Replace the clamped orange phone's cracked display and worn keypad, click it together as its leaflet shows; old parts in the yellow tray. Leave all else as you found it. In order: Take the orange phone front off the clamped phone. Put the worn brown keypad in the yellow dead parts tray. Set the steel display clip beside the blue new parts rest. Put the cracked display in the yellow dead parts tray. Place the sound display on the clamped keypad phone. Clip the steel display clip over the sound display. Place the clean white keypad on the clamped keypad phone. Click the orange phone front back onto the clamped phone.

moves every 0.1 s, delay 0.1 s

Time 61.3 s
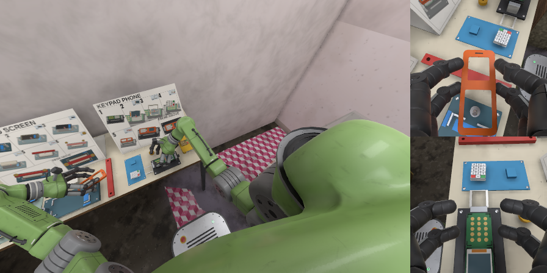C555 R436665324435568466454500589049t518468632i518533631m482532631r482468631e526630286 L378657298547572551573500432038t518527647i518473647m482471647r482529647e419624235

R463502481
R473506485
R484508490500501500500
R494505496
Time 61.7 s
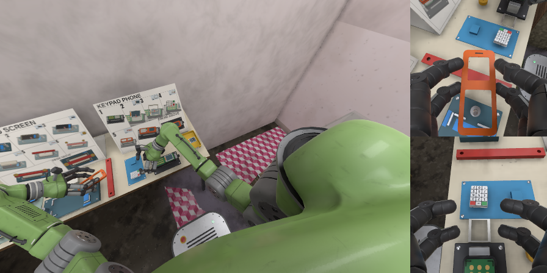C555 R424667318436569466454500589049t518468632i518533631m482532631r482468631e521630286 L378658298547572551573500432038t518527647i518473647m482471647r482529647e419624235

hold
hold
hold
R501507499501500500500
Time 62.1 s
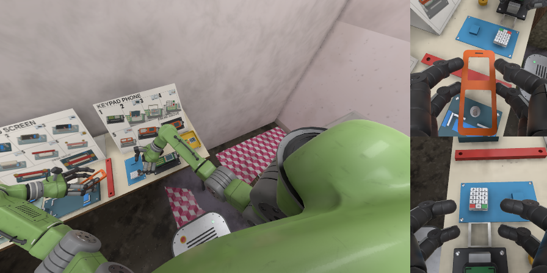C555 R423668317436569467454500589049t518468632i518533631m482532631r482468631e521630286 L378657298547572551573500432038t518527647i518473647m482471647r482529647e419624235

R500516499
R500522499
R501523500500501500500
R502520500
